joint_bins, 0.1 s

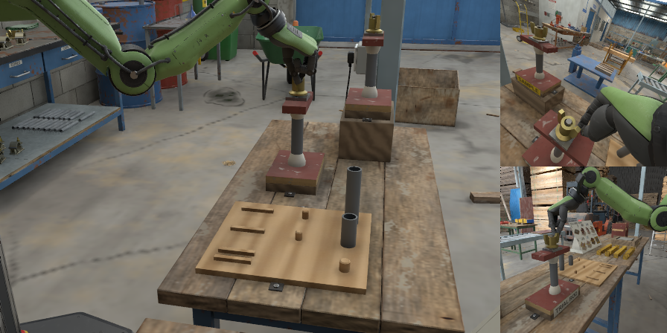R joints 36 1 87 -83 26, 670 -153 251, 9 24 -97, 94 -35 0, 0, tips 8 45 123, 18 49 125, 7 43 72, -10 40 64. Torso joints 810. Base. Camera 194 -1274 530, 28 88 -38, 95 -31 -1

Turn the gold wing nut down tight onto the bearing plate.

126 127 132 126 127 0 128 131 127 129 124 126 128 128 128 128 128 128 128 128 128 128
